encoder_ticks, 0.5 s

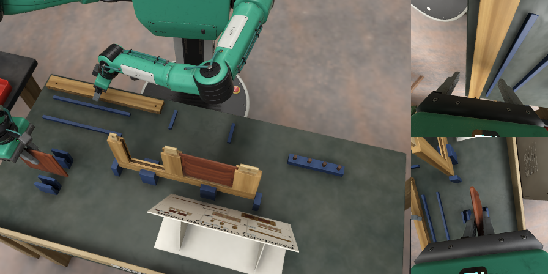R joints 117 46 -117 74 -58 80 -58, 693 -341 241, 4 25 -97, 99 -16 0, 15. L joints 93 -13 -104 101 82 -51 19, 318 -286 58, -7 -42 -91, 99 -16 0, 92. Torso joints 506. Base. Camera 1111 188 1244, -47 -6 -88, -11 99 -1
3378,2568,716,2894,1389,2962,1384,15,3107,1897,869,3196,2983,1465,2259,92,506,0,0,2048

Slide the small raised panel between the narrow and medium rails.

3453,2502,739,2940,1431,2991,1503,0,3108,1897,870,3197,2984,1464,2259,92,505,0,0,2048
